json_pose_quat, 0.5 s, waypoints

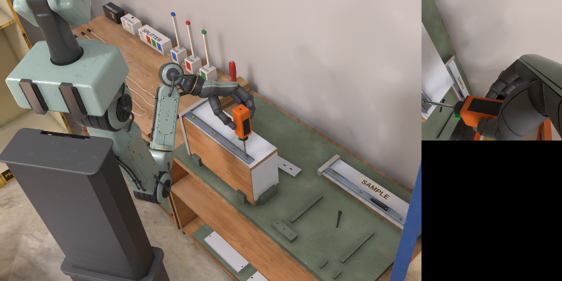R 417 -221 1166, -43 -59 -69, 81 -58 -1, 35, tips 20 28 148, 26 82 150, 5 83 150, -16 83 146. Base. Camera -665 -580 2252, 64 28 -71, 27 -95 -13
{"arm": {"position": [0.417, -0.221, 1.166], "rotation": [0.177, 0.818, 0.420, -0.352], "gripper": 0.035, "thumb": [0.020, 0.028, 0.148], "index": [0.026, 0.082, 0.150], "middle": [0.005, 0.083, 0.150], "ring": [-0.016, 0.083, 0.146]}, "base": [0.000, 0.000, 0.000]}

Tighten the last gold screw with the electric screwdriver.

{"arm": {"position": [0.416, -0.222, 1.163], "rotation": [0.175, 0.818, 0.421, -0.352], "gripper": 0.020, "thumb": [0.024, 0.070, 0.132], "index": [0.027, 0.058, 0.142], "middle": [0.005, 0.071, 0.146], "ring": [-0.015, 0.078, 0.144]}}
